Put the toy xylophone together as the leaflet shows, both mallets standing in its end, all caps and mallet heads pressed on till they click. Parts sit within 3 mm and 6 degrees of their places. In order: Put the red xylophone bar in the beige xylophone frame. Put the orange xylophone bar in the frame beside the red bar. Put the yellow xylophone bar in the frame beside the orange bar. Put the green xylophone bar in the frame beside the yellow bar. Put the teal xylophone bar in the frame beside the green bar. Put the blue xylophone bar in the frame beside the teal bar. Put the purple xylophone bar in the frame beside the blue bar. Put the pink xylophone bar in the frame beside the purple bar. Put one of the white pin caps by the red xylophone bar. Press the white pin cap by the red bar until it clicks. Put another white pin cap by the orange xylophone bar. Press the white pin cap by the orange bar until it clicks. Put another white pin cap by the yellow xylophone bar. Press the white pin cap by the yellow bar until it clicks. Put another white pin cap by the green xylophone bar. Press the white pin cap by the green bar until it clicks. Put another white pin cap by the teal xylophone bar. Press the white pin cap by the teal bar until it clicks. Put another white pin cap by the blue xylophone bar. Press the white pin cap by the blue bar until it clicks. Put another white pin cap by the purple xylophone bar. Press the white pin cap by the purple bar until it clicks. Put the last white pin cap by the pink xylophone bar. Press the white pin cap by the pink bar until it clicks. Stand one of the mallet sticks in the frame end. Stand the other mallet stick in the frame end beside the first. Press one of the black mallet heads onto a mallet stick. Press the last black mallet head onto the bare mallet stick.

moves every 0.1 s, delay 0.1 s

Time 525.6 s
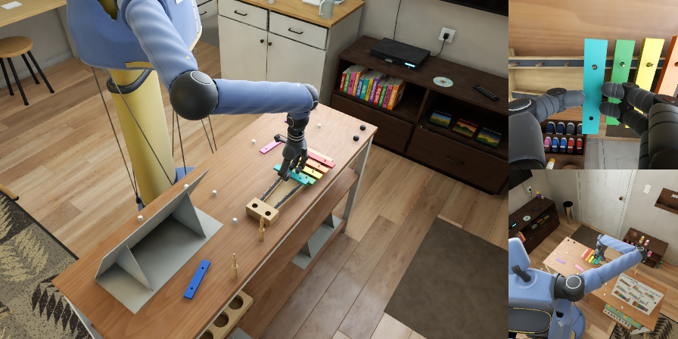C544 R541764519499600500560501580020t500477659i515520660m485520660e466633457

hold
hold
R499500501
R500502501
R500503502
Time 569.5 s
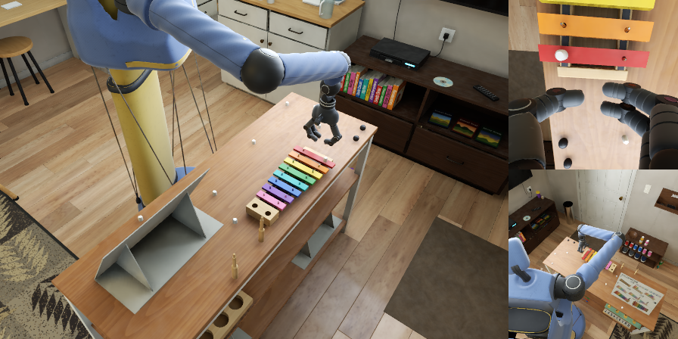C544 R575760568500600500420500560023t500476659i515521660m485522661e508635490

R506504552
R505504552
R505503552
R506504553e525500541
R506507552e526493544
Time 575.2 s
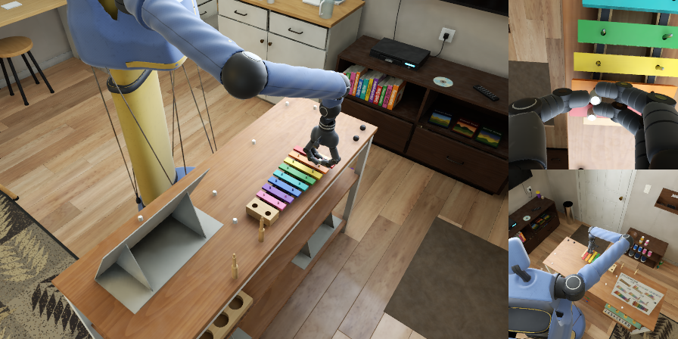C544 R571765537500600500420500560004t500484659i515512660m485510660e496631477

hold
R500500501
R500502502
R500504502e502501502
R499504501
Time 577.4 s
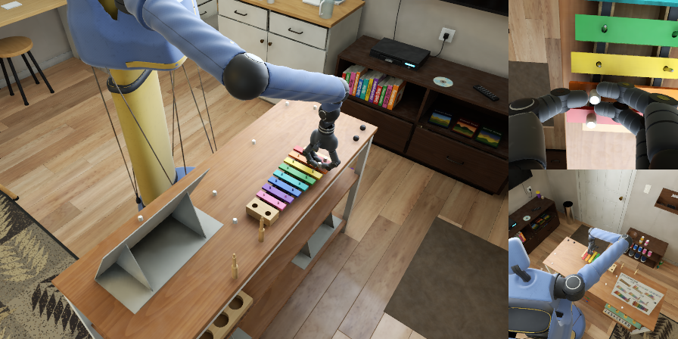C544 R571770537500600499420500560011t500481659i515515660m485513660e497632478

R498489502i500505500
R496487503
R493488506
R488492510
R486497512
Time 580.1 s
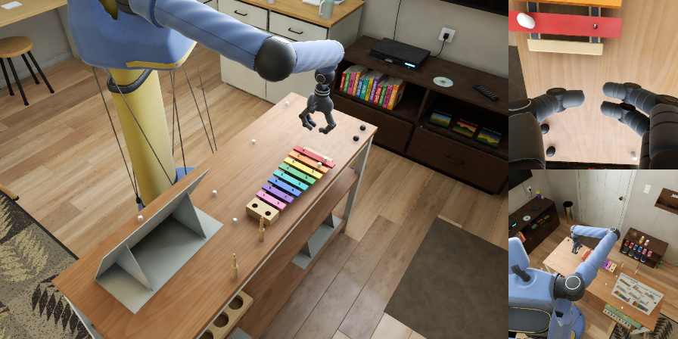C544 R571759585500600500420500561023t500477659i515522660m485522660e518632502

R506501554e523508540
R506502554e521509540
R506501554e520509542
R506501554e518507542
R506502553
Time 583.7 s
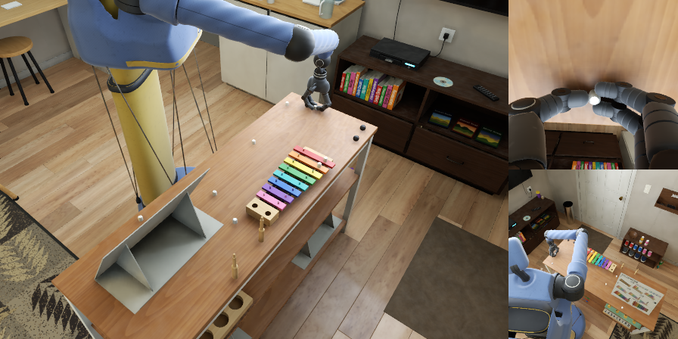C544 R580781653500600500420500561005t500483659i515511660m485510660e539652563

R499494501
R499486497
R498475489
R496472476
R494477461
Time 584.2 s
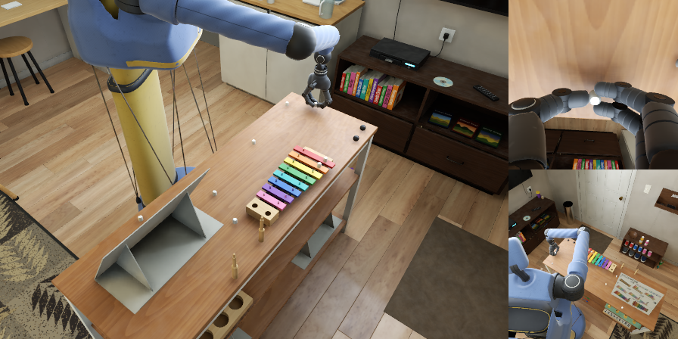C544 R579774649500600500420500561005t500484658i515510660m485511660e539648559

R493484451e491486453
R492489448e488488452
R492492448e486491454
R493493448e484493455
R493494449e482492455
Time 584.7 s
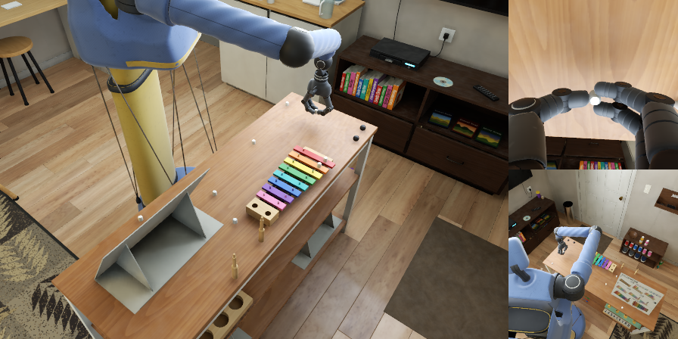C544 R576767621500600500420500560005t500484658i515510660m485511660e534640534

R492494447e480492455
R492493448e479491457
R492493447e477492458
R492493447e476492460
R492494448e474492460
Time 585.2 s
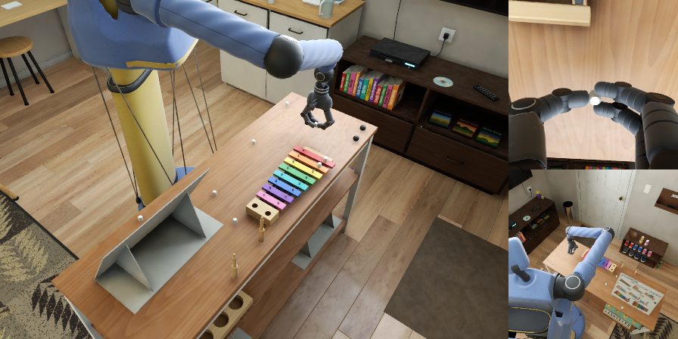C544 R572764592500600500420500560005t500484658i515510660m485511660e523635510

R492494449e474492463
R492493448e473490464
R493492448
R492493448500499501500
R492494448
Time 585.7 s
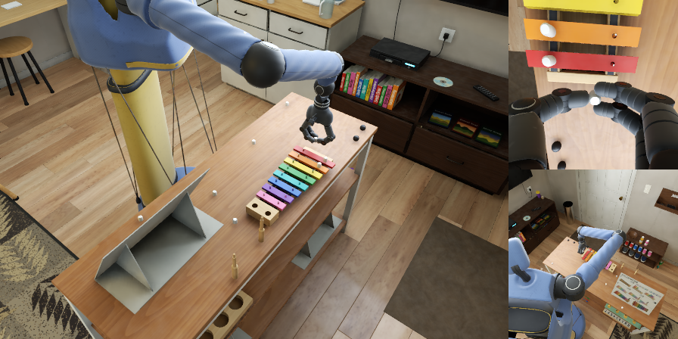C544 R569761563500600500420500560005t500484658i515510660m485511660e508630489

R492494448
R492497449e471494474
R492502449e474495478
R494508459
R496514475
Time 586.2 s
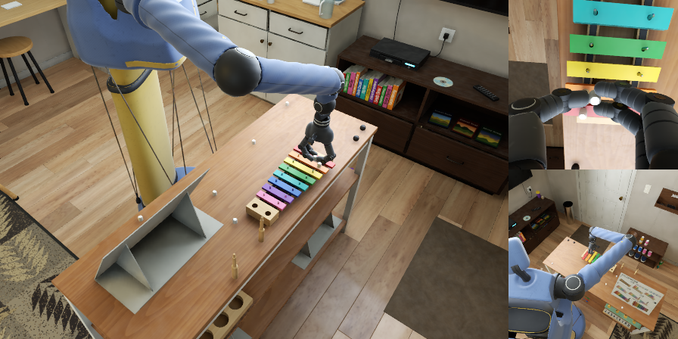C544 R565761534500600500420499560005t500484658i515510660m485511660e492626473

R498513489
hold
R499500500
hold
hold
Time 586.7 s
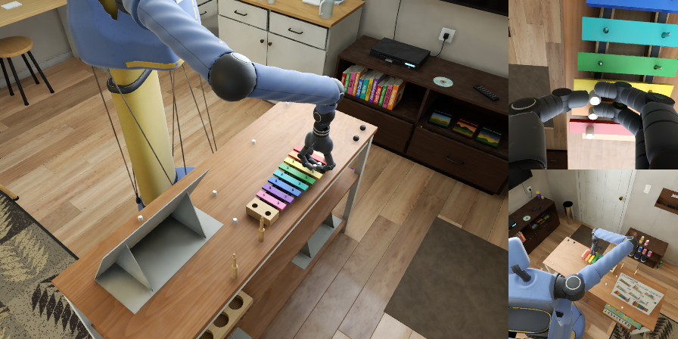C544 R565765529500600500420500560005t500484658i515510660m485511660e489629471

hold
R498500502
R497502503
R497503502
R499504501
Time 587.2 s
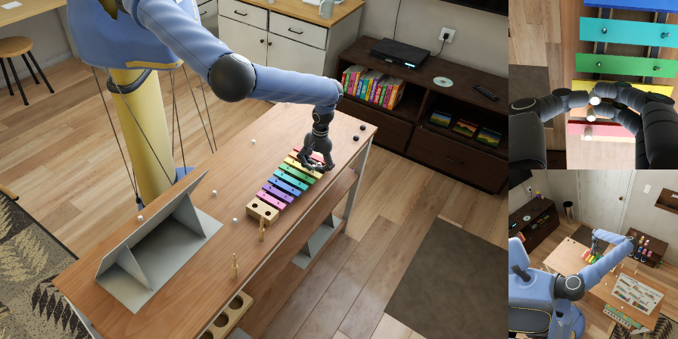C544 R564766529500600500420500560005t500484658i515510660m485511660e489629471

R499504501
R499504502
R499504501
R499504501
hold
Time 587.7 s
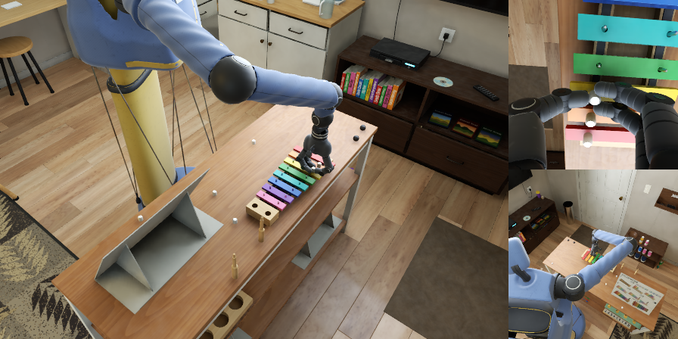C544 R564770529500600500420500560005t500484658i515510660m485511660e489631471

hold
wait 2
Rt500501500m500499500
R500498501i500499500
R500497501t500499500i500501500m500501500
Rt500498500i500502500m500503500
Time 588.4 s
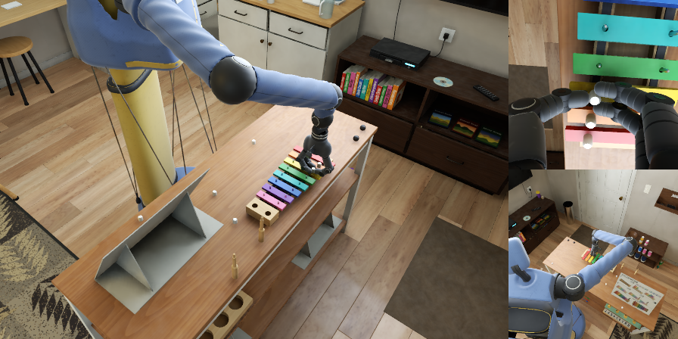C544 R564770529500600500420500560005t500483659i515511661m485511660e489631471

Rt500496500i500504500m500504500
R499497501t500495500i500505500m500505500
R499492501t500495500i500510500m500508500
R498488502t500497500i500508499
R496487504t500499500i500505499
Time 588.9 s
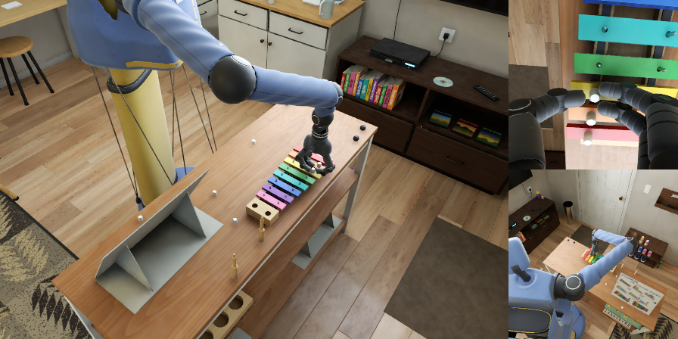C544 R564768529500600500420500560019t500477659i515519661m485518660e489631471

R493488506
R489493510
R486499512e499499499
R490505508
R496508504
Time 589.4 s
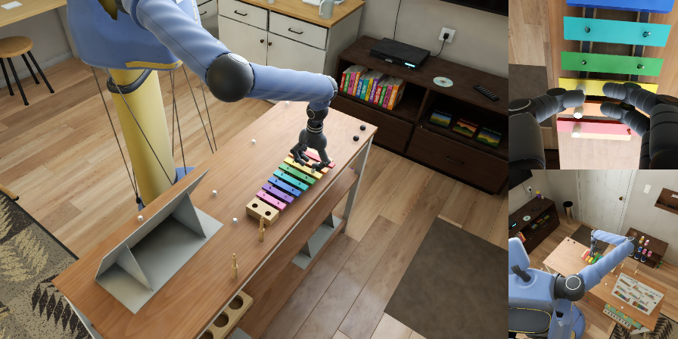C544 R559765533500600500420500560022t500477659i515522660m485521660e487628470

R499508502
R499508501500500500500
hold
R498506502t500498504
hold
Rt500497505
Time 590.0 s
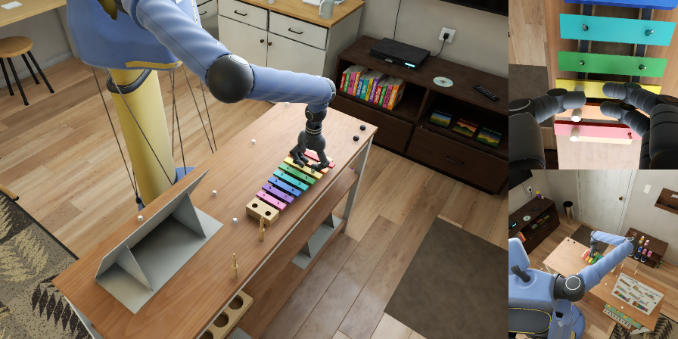C544 R559767533501600499420501560020t500479655i515522660m485521660e488630470

R497505502t500496506
R497499502
R498491503t500496507
R498481511
R498473522t500499501
R495477538t500502497
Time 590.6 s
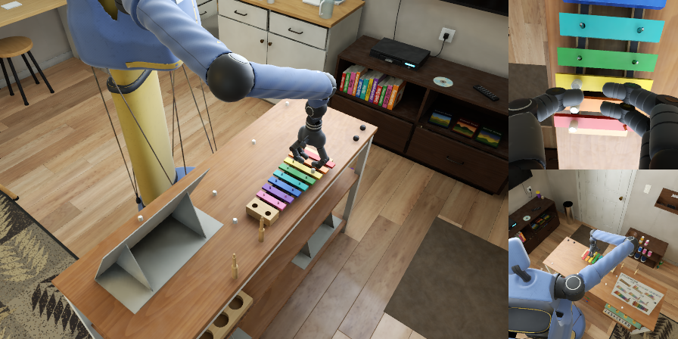C544 R558762536500600500420500560024t500475662i515522660m485521660e488628470

R495486550e523499518
R495495555e528502523
R495499556e528507525
R494501555500500500500t500500499e528509527
R494501555e528509529
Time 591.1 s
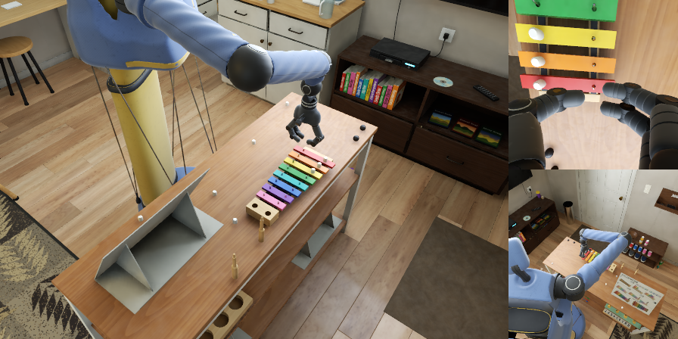C544 R556758563500600500420500560022t500477659i515522660m485521660e500628480

R494501555e528510531
R494501556e528509533
R494501557
R494501556
R494501556
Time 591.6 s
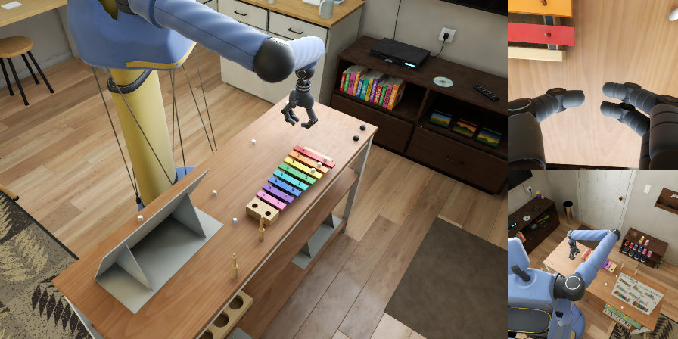C544 R552759593500600500420500560022t500477658i515522660m485521660e516632499

R494501555e528498544
R494502556e529490547
R495501555e525496547
R494501556e520506544
R494501555e517510544
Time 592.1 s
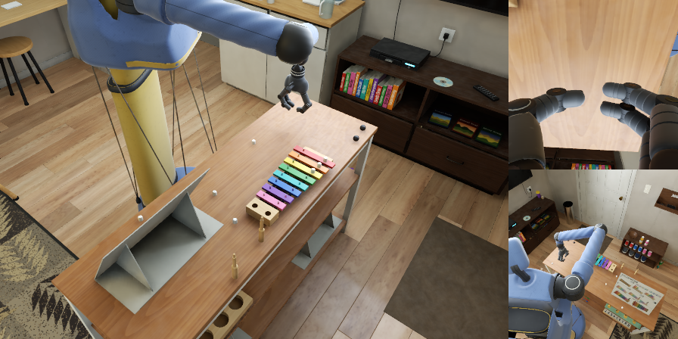C544 R549760623500600499420500560022t500477658i515522660m485521660e531632524

R494502554e515510544
R495503555e514511548
R494508554e511515547
R494513550e508517545
R496517534e504515532
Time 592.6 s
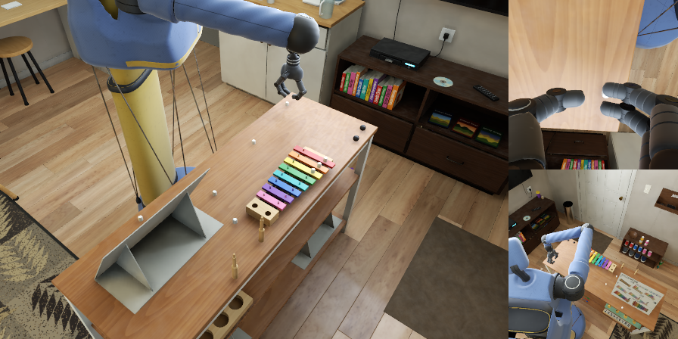C544 R546764653499600499420500560022t500477658i515522660m485521660e539638551

R497518519
R498511507501500499500
R499503502
hold
hold
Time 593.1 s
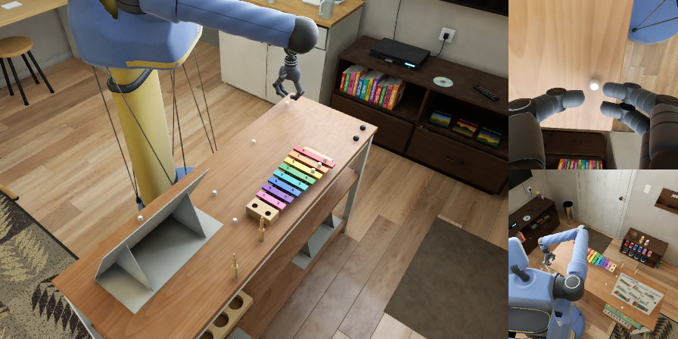C544 R545770660500600500420500560022t500477658i515522660m485521660e540643561

R499507500
R499516500
R499521500
R499521500
R499516500
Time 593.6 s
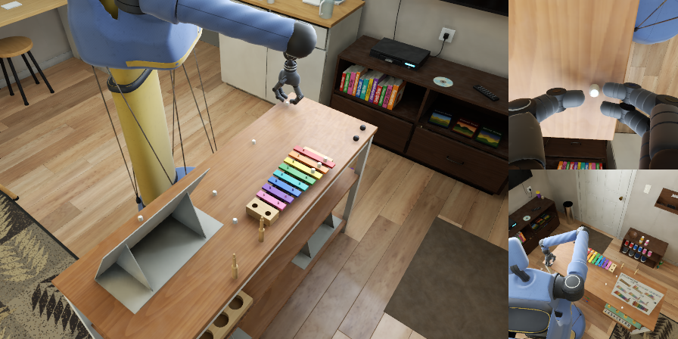C544 R545777660500600500420500560022t500477658i515522660m485521660e539647561

R499509501
R499504502
hold
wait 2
Rt500505500i500495500m500495500
hold
